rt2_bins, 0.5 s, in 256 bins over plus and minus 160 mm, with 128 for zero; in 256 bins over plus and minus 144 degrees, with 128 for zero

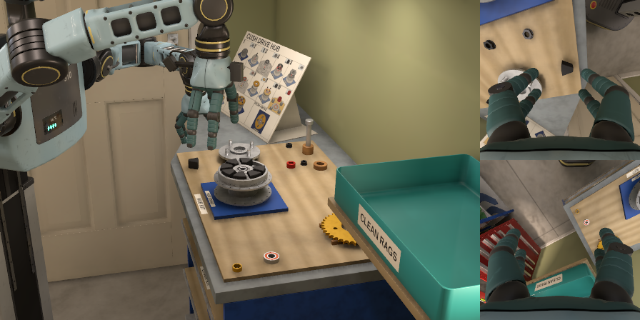R 560 -191 372, 0 0 -100, 0 100 0, 112, tips 19 -66 131, 19 66 131, -19 66 131, -19 -66 131. L 324 352 117, -3 12 -99, -96 -28 -1, 61, tips 18 38 131, 19 -39 131, -19 -39 131, -19 39 131. Base. Camera 909 -1187 785, -26 87 -41, 96 29 0

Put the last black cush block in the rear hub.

0 128 128 128 128 128 128 0 128 128 128 128 128 128 128 128 128 128 128 128 116 141 94 130 129 129 114 128 128 128 128 128 128 128 128 128 128 128 128 128 128 128
